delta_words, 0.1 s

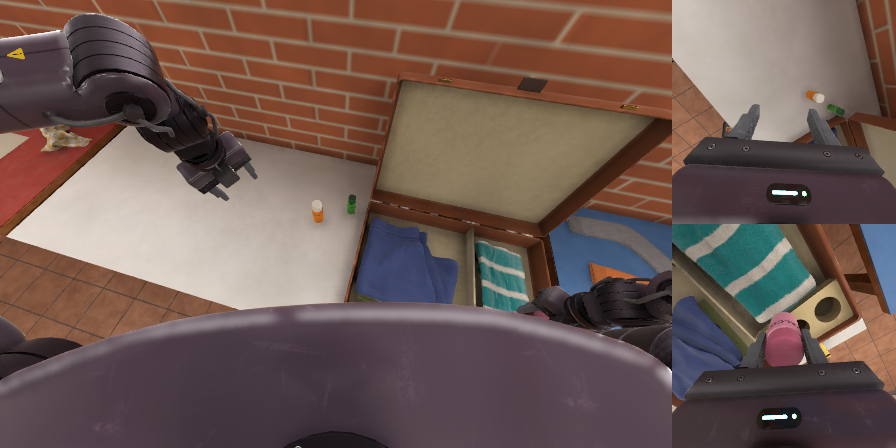R 497 608 65, -1 100 0, 66 1 -75, 49. L -222 398 324, 0 96 27, 75 -17 64, 69. Base. Camera 755, 0 87 49, 100 0 0

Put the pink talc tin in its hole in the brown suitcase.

R right 33 down 3 near 31 cw 5 close 5 L right 0 tipaway 0 B500500500
